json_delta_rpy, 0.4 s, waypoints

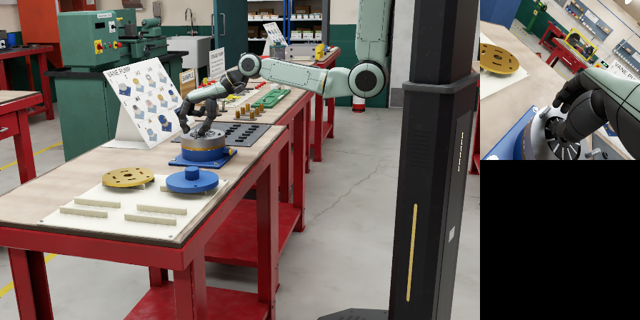R 551 202 100, 23 14 -96, 83 49 26, 25, tips 16 35 148, 31 79 150, 8 79 150, -13 48 80. Base. Camera -507 1352 490, 58 -76 -30, -80 -60 -2

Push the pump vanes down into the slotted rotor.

{"arm": {"position": {"x": 0.3, "y": -1.6, "z": -2.1}, "rotation": {"roll": -0.2, "pitch": -0.1, "yaw": 0.1}, "grip": 0.27, "thumb": {"thumb_x": -2.1, "thumb_y": -6.5, "thumb_z": 0.7}, "middle": {"middle_x": 0.0, "middle_y": -0.6, "middle_z": 0.0}, "ring": {"ring_x": 0.0, "ring_y": 0.0, "ring_z": 0.1}}, "base": {"forward": -0.1, "left": 0.0, "turn_left": 0.0}}
